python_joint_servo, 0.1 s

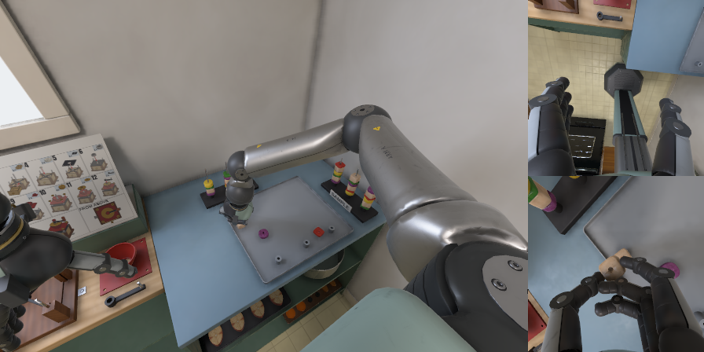R joints 89 40 -112 101 -60 -25 -83, 593 -223 92, 36 -6 -93, -59 -79 -18, 0, tips 0 -26 145, 23 14 147, 0 -15 123, -23 -20 110. L joints 138 34 -112 130 -69 34 -85, 389 133 365, 0 0 -100, 0 -100 0, 126, tips 0 76 145, 23 -74 147, 0 -74 147, -23 -74 147. Torso joints 844. Base. Head -32 42. Camera 126 -45 728, 63 -39 -67, -53 -85 0
right.servo_j([1.557, 0.692, -1.952, 1.757, -1.046, -0.438, -1.456])
right.gripper.move(0.000)
right.move_thumb(0.000, -0.026, 0.145)
right.move_index(0.023, 0.014, 0.147)
right.move_middle(0.000, -0.015, 0.123)
right.move_ring(-0.023, -0.020, 0.110)
left.servo_j([2.410, 0.592, -1.951, 2.272, -1.209, 0.594, -1.485])
left.gripper.move(0.126)
left.move_thumb(0.000, 0.076, 0.145)
left.move_index(0.023, -0.074, 0.147)
left.move_middle(0.000, -0.074, 0.147)
left.move_ring(-0.023, -0.074, 0.147)
torso.move(0.844)
base.move(0.000, 0.000, 0.000)
head.move(-0.554, 0.728)

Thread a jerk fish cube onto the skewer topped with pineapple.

right.servo_j([1.598, 0.622, -1.912, 1.631, -1.092, -0.348, -1.491])
right.move_thumb(0.000, -0.023, 0.145)
right.move_index(0.023, 0.011, 0.146)
left.servo_j([2.411, 0.592, -1.951, 2.273, -1.209, 0.594, -1.484])
